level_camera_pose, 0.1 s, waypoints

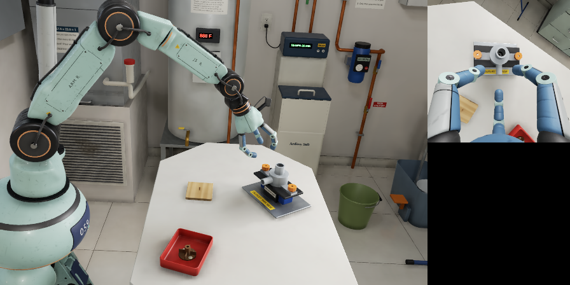R 185 598 1163, 49 86 13, 7 11 -99, 56, tips 0 -36 147, 31 18 147, -31 18 147. Base. Camera 807, 2 45 89, 100 -5 0
R546650541549586513507511401056t500500500i500500500m500500500 B500500500

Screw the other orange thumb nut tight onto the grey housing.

done
